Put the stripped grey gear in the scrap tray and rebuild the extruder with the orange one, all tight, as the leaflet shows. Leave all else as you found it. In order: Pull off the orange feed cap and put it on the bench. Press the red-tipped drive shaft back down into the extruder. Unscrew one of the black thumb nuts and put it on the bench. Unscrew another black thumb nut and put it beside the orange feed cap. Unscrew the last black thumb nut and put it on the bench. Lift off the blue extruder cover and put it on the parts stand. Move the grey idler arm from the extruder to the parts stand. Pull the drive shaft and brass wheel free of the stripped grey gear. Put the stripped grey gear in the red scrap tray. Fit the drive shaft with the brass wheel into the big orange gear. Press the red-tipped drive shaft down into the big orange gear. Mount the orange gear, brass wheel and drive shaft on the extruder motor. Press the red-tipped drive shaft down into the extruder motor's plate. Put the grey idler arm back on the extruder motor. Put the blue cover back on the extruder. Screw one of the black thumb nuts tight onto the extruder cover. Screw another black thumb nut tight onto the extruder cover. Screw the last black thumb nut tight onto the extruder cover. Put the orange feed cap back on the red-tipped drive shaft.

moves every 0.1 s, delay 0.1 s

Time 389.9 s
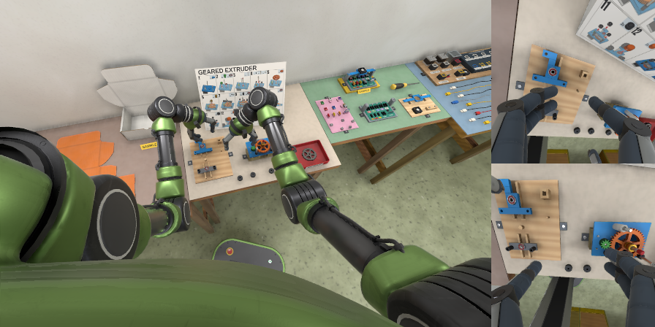C564 R487682354494600497594507533097t500442646i512557647m488557647e534638280 L452685374518598509585480549043t500531645i512470646m488470646e442653278 E513563

R432500473502504497500 L460499527500477502500t500500501i500501500m500501500
R435506474502504497500 L463499524500479502500
R441515476502504497500 L468498521500482502500i500499501m500499501
R456528481502504497500 L479499514500488502500
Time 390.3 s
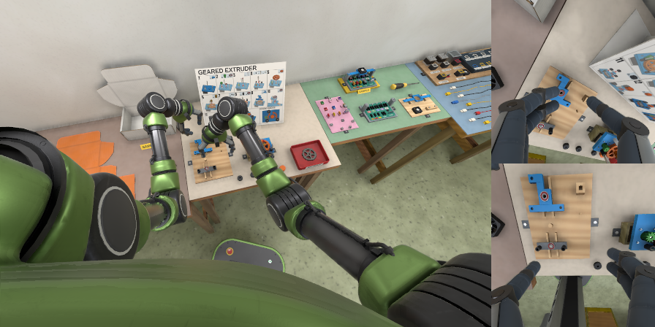C564 R467683347498600498596503529099t500441646i512558647m488558647e527637277 L441685382514598512572482567040t500529645i512472646m488472646e440652282 E513563

R470539487502504498500
R485544493501503498500
R494541496501502499500
R500528498
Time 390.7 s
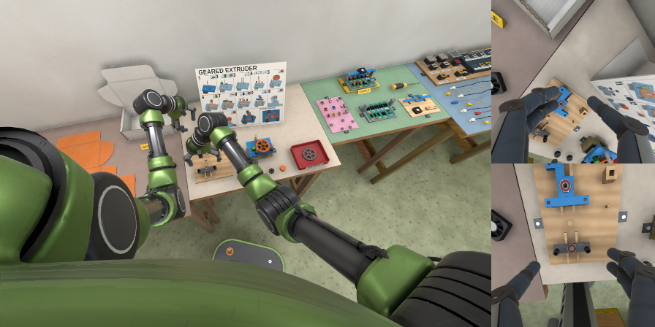C564 R455694343501600500597499525099t500441646i512558647m488558647e521636276 L435685386512599513565483574042t500530646i512471647m488471647e439651284 E513563

R501515498501501500500
hold
hold
R501499499
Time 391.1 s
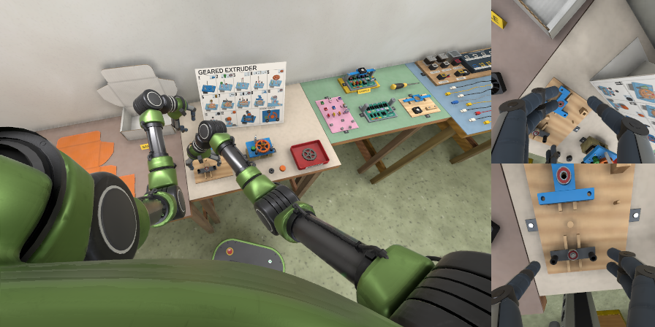C564 R454702342502600500597498523099t500441646i512558647m488558647e520636276 L435685386511599513565483574042t500530646i512471647m488471647e439651284 E513563

hold
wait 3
L502498499
hold
hold
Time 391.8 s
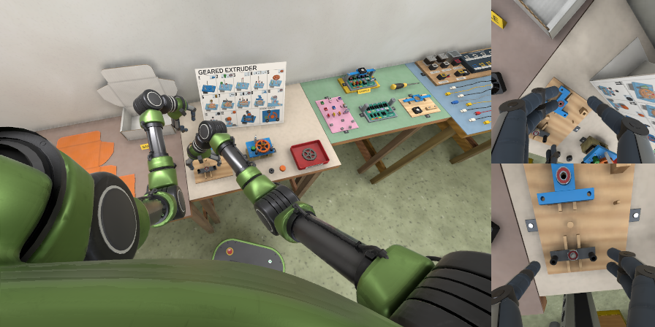C564 R455702343502600500597498523099t500441646i512558647m488558647e520636276 L435685386511599513565483574042t500530646i512471647m488471647e439651284 E513563

hold
R501508498
R501516497500499500500
R501521496 L501499498
R501521496
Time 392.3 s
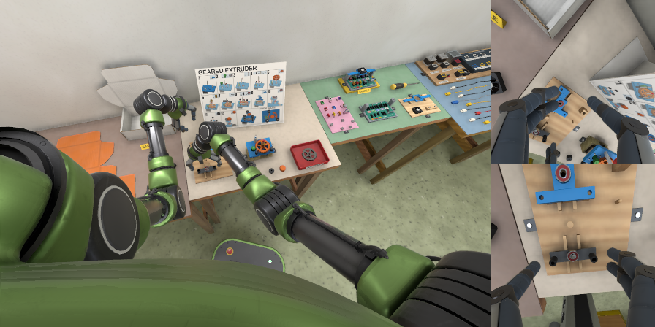C564 R455705342502600500597498524099t500441646i512558647m488558647e520635276 L436684386511599513565483574042t500530646i512471647m488471647e439651284 E513563

R501519497
R501516498
R501510499 L501499499
hold
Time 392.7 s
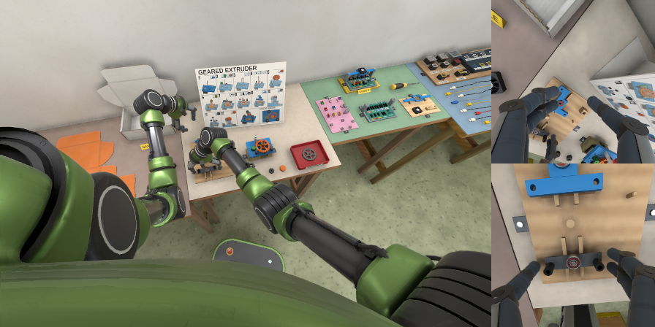C564 R455711342502600500597498524099t500441646i512558647m488558647e519634277 L436684386511599513565483574042t500530646i512471647m488471647e439651284 E513563

hold
Rt500503500i500496500m500496500
Rt500511500i500488500m500488500
hold
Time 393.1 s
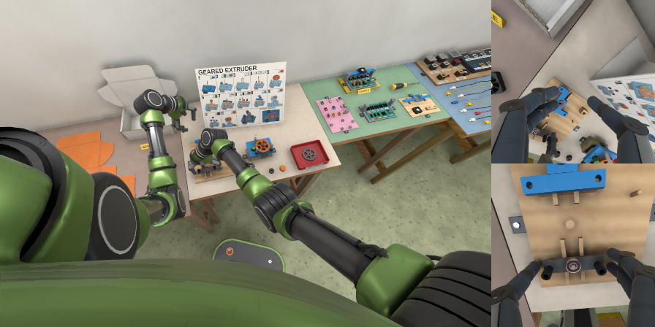C564 R455712342502600500597498524096t500443646i512556647m488556647e519634277 L436684386511599513565483574042t500530646i512471647m488471647e439651284 E513563

Rt500501500i500498500m500498500
Rt500504500i500497500m500497500
Rt500509500i500494500m500494500
Rt500510500i500493500m500493500
Rt500511500i500491500m500491500
Ri500490500m500490500
hold
hold
Ri500491500
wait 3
R501497498
R501494498
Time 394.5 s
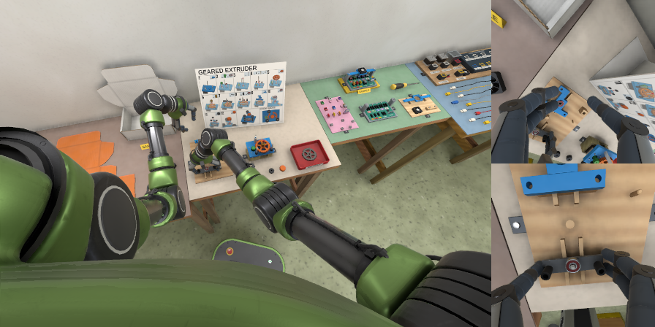C564 R455712342502600500597498524082t500450646i512549647m488549647e519634277 L436684386511599513565483574042t500530646i512471647m488471647e439651284 E513563

R501493499
R501493499
R501495499
hold
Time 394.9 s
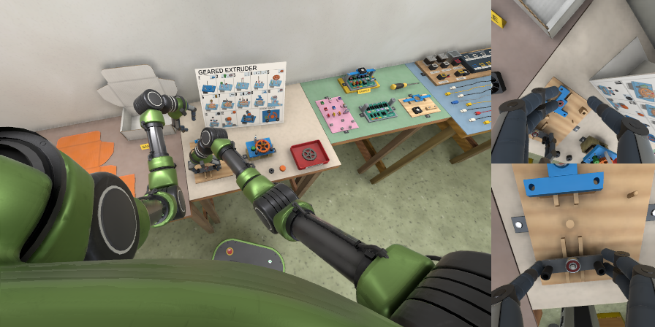C564 R455710342502600500597498524082t500450646i512549647m488549647e519635277 L436684386511599513565483574042t500530646i512471647m488471647e439651284 E513563

hold
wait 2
R501488498
R501477498
R502464499
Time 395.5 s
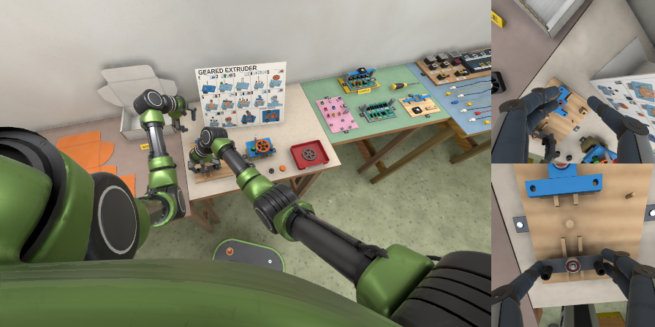C564 R455709342502600500597498524082t500450646i512549647m488549647e520635276 L436684386511599513565483574042t500530646i512471647m488471647e439651284 E513563

R505456499
R514452503
R524453506
R537461509
